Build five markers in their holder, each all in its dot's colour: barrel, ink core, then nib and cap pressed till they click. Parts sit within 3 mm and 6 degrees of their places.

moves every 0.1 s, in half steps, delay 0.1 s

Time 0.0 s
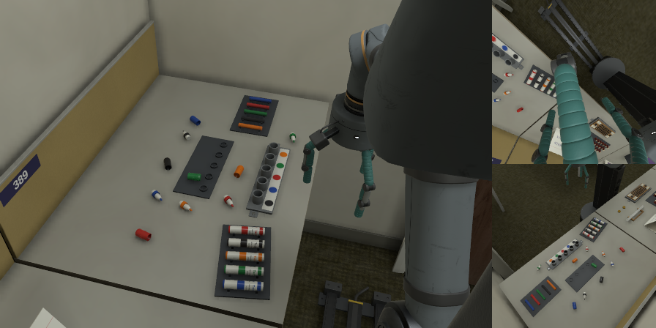C541 R549659416500600501596501473128e554571358

hold
B501500502
B502500508
B505500517
B508500526
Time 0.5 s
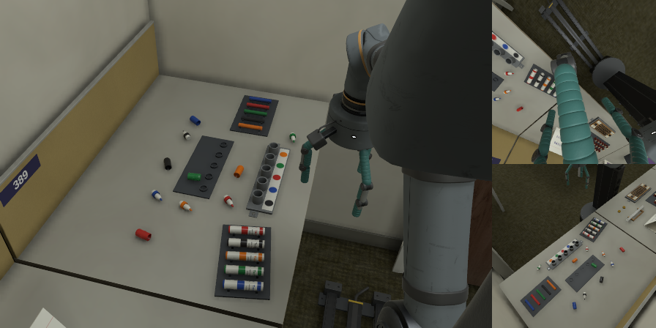C541 R547658417500600501597501474128e554571359

B511500535
B513500543
B516499550
B518498556
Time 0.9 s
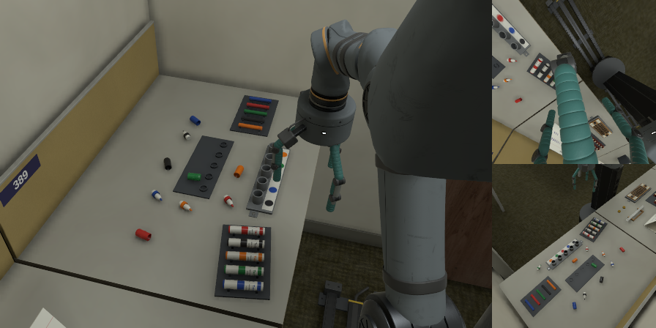C541 R532659419500600501599501485128e546571362

B520497562
B523496568
B525495574
B526493577
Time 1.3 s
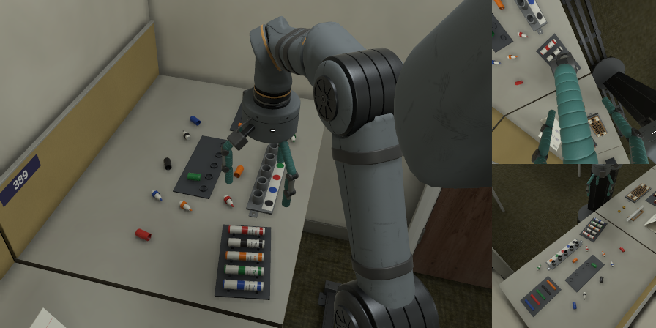C541 R507658420499600501600500505128e532571366

B526491579
B527489582
B527487584
B526485584
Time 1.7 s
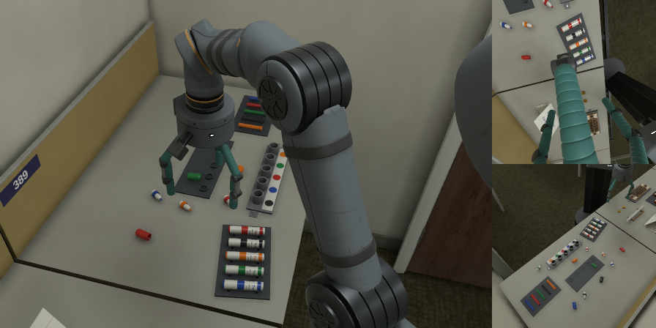C541 R479658414500600501596500528128e516571368

B525484583
B524483582
B521482579
B518482574
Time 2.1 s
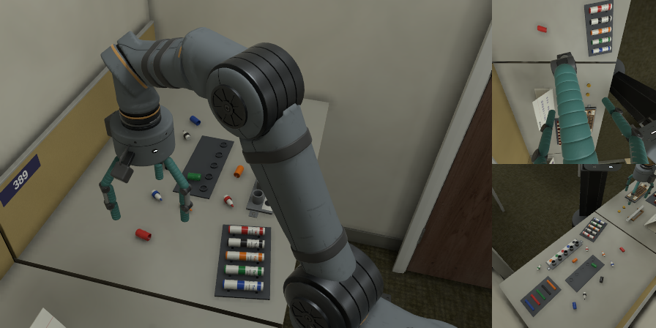C541 R455659401499600500586500551128e502571365

B517483570
B515483566
B512484561
B509486553
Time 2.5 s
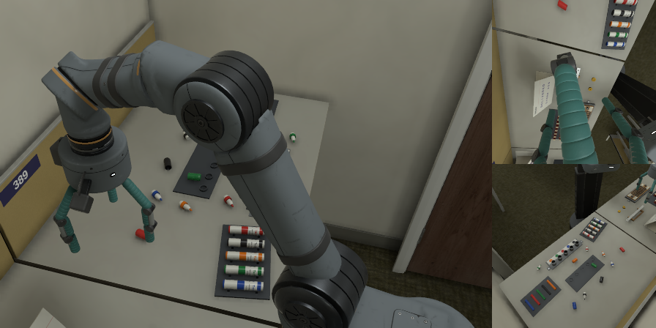C541 R441659385499600500574500568128e493571360

B507487546
B506489539
B505492531
B503494522
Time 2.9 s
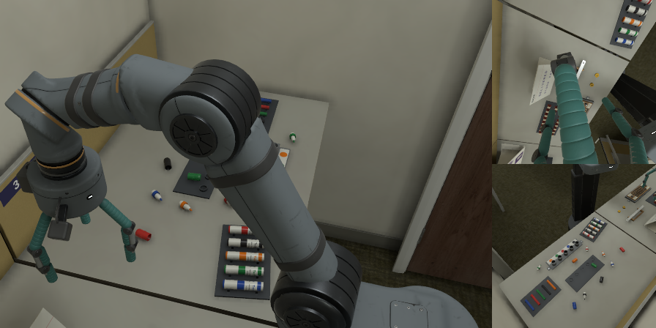C541 R435658373499600500564500577128e490571354

B501496513
hold
hold
hold
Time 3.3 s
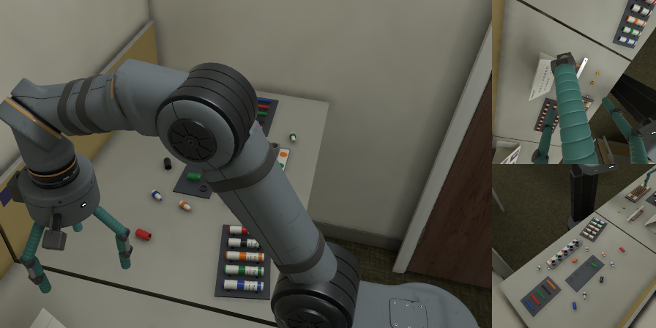C541 R434658370499600500562500579128e489571352

hold
hold
hold
R500510500e500508500
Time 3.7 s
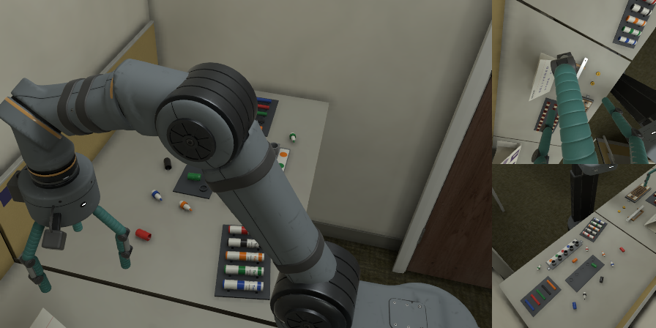C541 R434658370499600500562501579128e489571352

R500524500e500524500
R500538500e500538500
R500548500e500544500
R500554500e497544501
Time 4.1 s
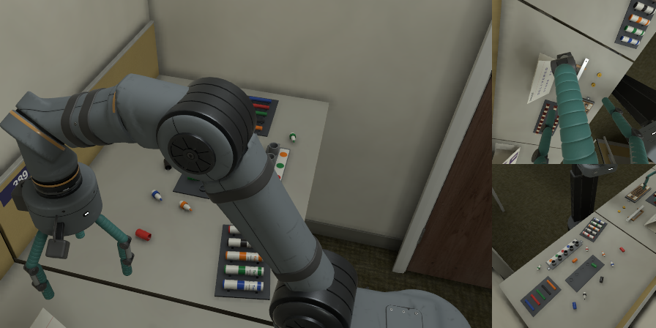C541 R434665370499600500562501579128e489575352

R500548500e498542499
R500540500e500540500
R498536499e500540500
R500540500e500540500
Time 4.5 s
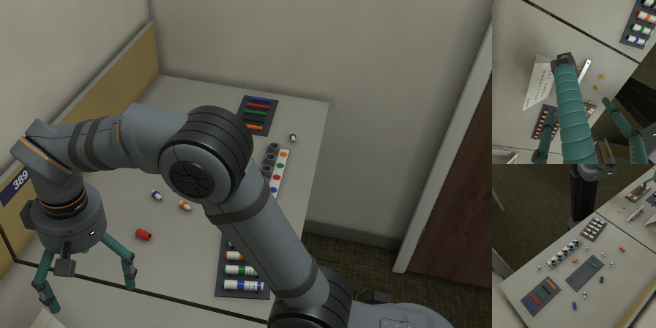C541 R434675370499600500562501579128e489584352

R500540500e500540500
R500540500e500540500
R500538500e500540500
R500536500e503540499
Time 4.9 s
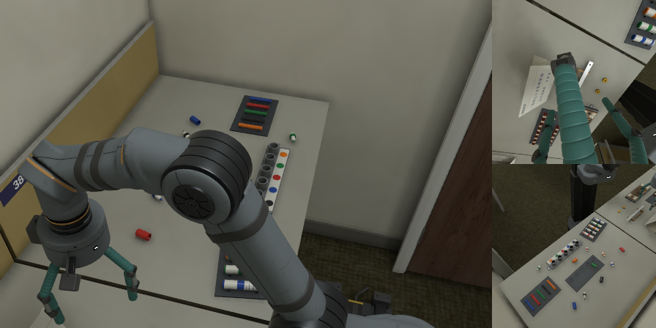C541 R434683370499600500562501579128e488593352

R500526500e503538499
hold
hold
hold
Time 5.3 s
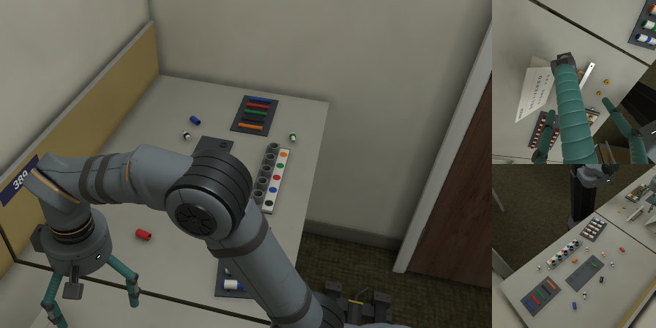C541 R433688370499600500562501579128e489600352

hold
hold
R510504511496502502460
R527508525492506505460
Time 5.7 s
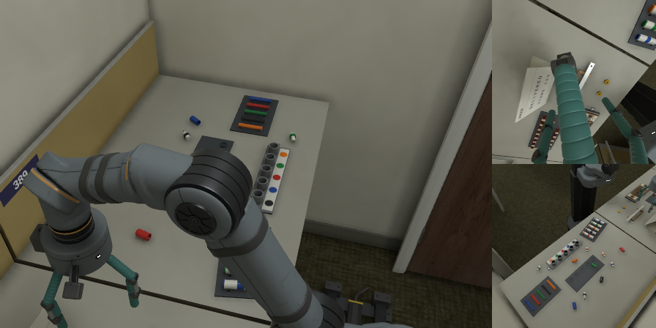C541 R434688370499600500562501579128e489600352

R550514549486512508460
R569520567480518514460
R584526577476522516460
R592530579478524517460
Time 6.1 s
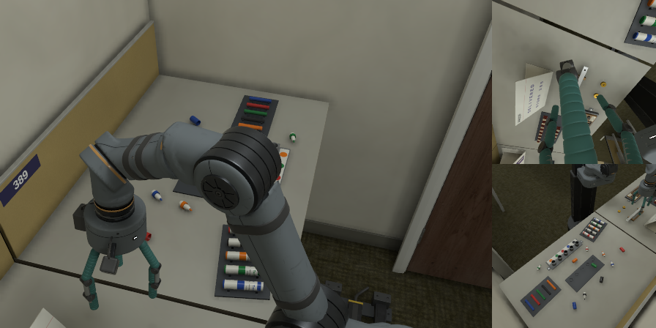C541 R445691381490599489569514571103e498597360

R592534576481524519460
R591536574483526520460
R593536570486530520460
R594538569489532519462
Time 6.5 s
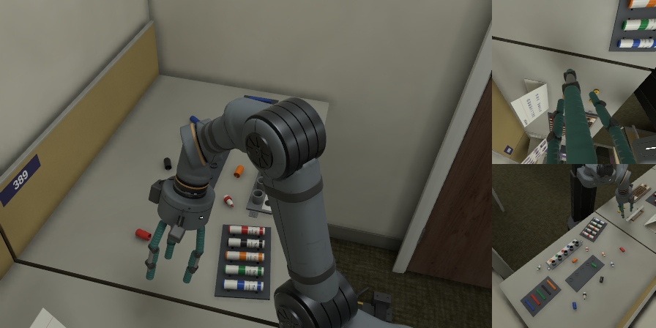C541 R466699398473594479577534554066e513594374

R594540569489532519500
R597540568490532520500
R598540566491534523500
R597540563494536522500
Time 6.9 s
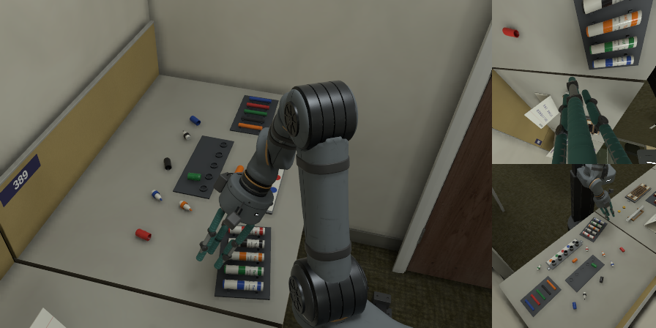C541 R487708413454587481581550531033e527596390

R599542560495538523500
R597542556496538526500
R588538548498538527500
R572532539501534526500
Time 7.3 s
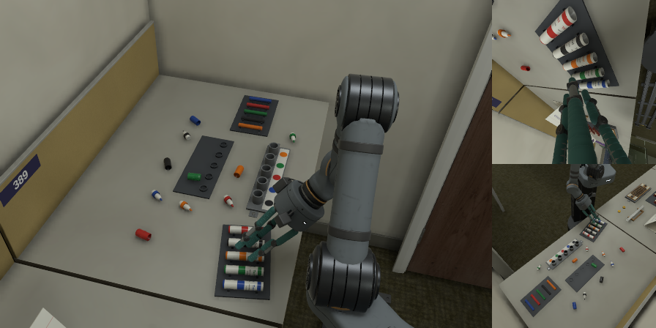C541 R508717425435575494575566506033e550604409

R539522524502522515500
R511512509501510505500
hold
hold
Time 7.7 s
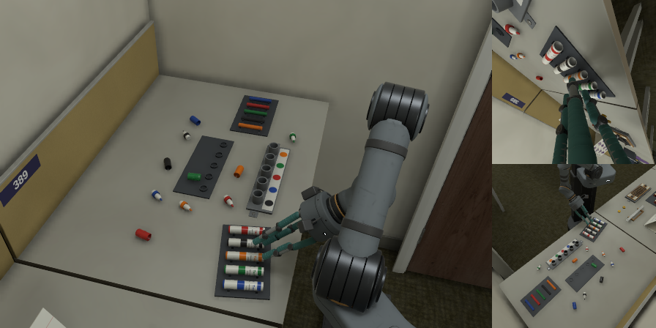C541 R516721429427568504568573496033e566612416

hold
R496510502
R492522505500500500500
R487524506
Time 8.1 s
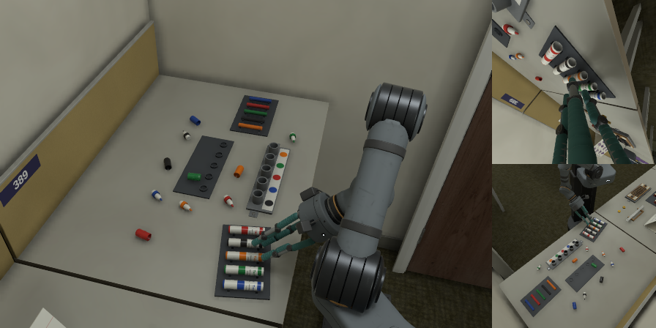C541 R515722429427568504568573496033e566613417

R479522504
R471526501
R471528501501502498500
R478522501
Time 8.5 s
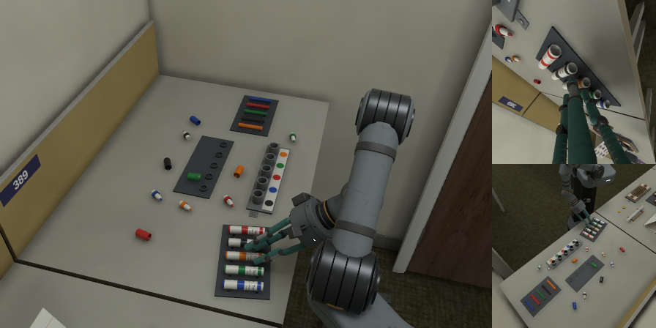C541 R510728430427568504568573496033e563618420

R486512501500500500489
R495506501
hold
R500500500
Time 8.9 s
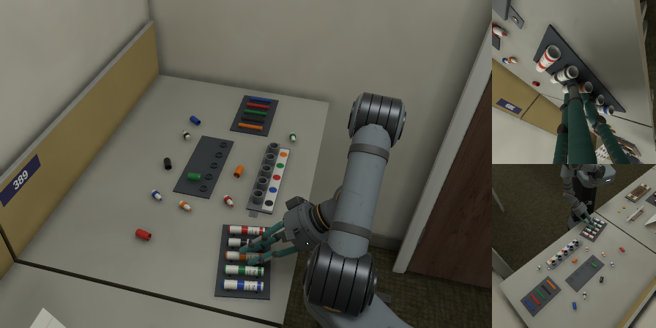C541 R508730430427568504568573496026e561621422

hold
hold
R500498500
R500484500500500500506
R501468503503498499500
